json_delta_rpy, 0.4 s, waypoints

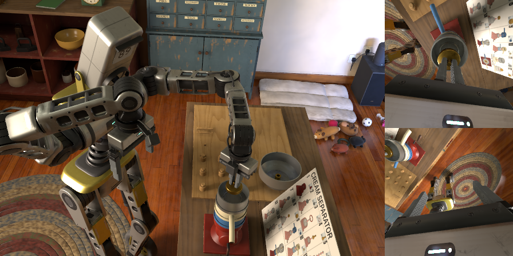R 354 -193 1330, 0 0 -100, 0 -100 0, 110. L 508 103 1083, 0 0 -100, 100 -8 0, 11. Base. Camera 840 -676 2036, -41 63 -66, 82 57 4

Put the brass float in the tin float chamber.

{"right": {"position": {"x": -0.1, "y": 0.2, "z": 0.1}}, "left": {"position": {"x": 0.8, "y": -0.8, "z": -40.1}, "rotation": {"roll": -0.1, "pitch": -0.2, "yaw": 0.0}, "grip": 0.07}}
